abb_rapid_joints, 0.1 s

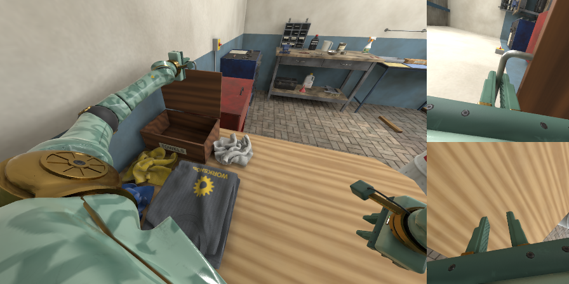R joints 54 28 -47 127 106 -155 39, 455 -139 1014, 43 1 -91, 91 -1 42, 30. L joints 49 70 -25 73 29 -23 -39, 626 681 1216, 92 39 0, 0 1 -100, 9. Torso joints 346. Base. Head 42 42. Camera 126 55 1389, 55 50 -67, 67 -74 0
T_ROB_R: MoveAbsJ [53.9,28.2,-46.8,126.7,106.3,-155.0,39.5], vmax, fine, tool0;
T_ROB_R: g_MoveTo 30.0;
T_ROB_L: MoveAbsJ [49.2,70.1,-24.5,72.5,28.7,-22.9,-39.5], vmax, fine, tool0;
T_ROB_L: g_MoveTo 8.9;
Set_torso [345.5];
Set_base [0.0,0.0,0.0];
Set_head [42.0,41.9];

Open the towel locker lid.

T_ROB_R: MoveAbsJ [54.1,28.1,-47.0,126.6,106.4,-155.0,39.6], vmax, fine, tool0;
T_ROB_L: MoveAbsJ [55.7,67.8,-29.4,66.9,31.6,-21.2,-44.6], vmax, fine, tool0;
T_ROB_L: g_MoveTo 7.4;
Set_base [0.0,0.1,0.0];
